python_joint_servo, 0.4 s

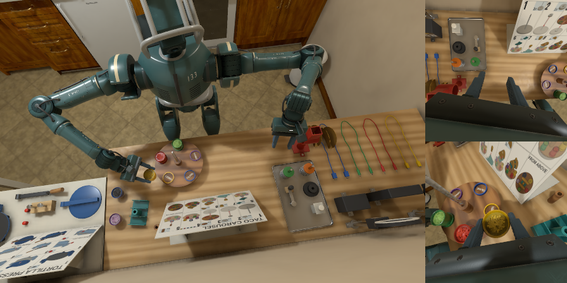R joints 96 73 -116 120 -72 35 -41, 407 -194 945, 22 63 -75, 95 -32 1, 53. L joints 139 82 -114 116 -81 90 22, 406 369 1142, 33 -7 -94, -22 -98 0, 48. Torso joints 422. Base. Camera 660 87 1920, -36 3 -93, 12 99 -2
right.servo_j([1.670, 1.282, -2.026, 2.096, -1.262, 0.611, -0.716])
right.gripper.move(0.053)
left.servo_j([2.419, 1.428, -1.996, 2.027, -1.411, 1.577, 0.378])
left.gripper.move(0.048)
torso.move(0.422)
base.move(0.000, 0.000, 0.000)

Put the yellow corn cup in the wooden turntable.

right.servo_j([1.655, 1.289, -2.029, 2.121, -1.246, 0.624, -0.762])
right.gripper.move(0.050)
left.servo_j([2.418, 1.429, -1.997, 2.028, -1.413, 1.576, 0.378])
